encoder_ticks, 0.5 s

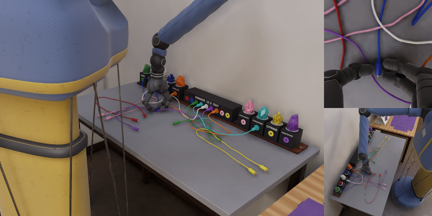R joints 81 23 -128 97 -49 -13 -156, 651 -109 6, 1 1 -100, 75 -67 0, 18, tips 0 -20 158, 15 20 160, -15 20 160. Torso joints 920. Base. Camera -837 -649 723, 86 30 -41, 34 -94 2
2974,2313,591,3156,1488,1896,271,18,0,-20,158,15,20,160,-15,20,160,920,0,0,2048

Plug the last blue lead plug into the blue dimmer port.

2972,2299,596,3137,1484,1907,271,18,0,-21,159,15,20,160,-15,20,160,920,0,0,2048
